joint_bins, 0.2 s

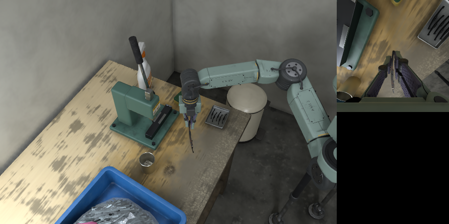R joints 97 107 -93 89 -70 87 94, 573 -423 80, 1 5 -100, -97 23 0, 8. Torso joints 564. Camera 841 346 1212, -14 -60 -79, -96 27 -4

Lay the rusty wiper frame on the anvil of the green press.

127 130 126 120 131 127 148 0 128
